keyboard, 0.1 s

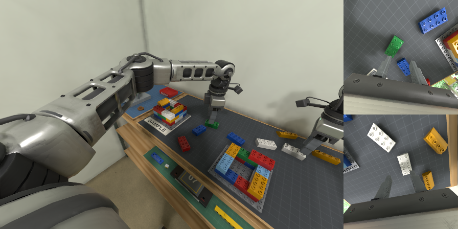R 474 328 256, 0 100 -1, 79 0 62, 48. L 180 323 417, 0 100 0, -15 0 -99, 48. Base. Camera 407, 0 59 81, 100 0 0

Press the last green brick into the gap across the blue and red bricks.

R> d1 f2 w6 q1 L> d6 f4 w6 e5
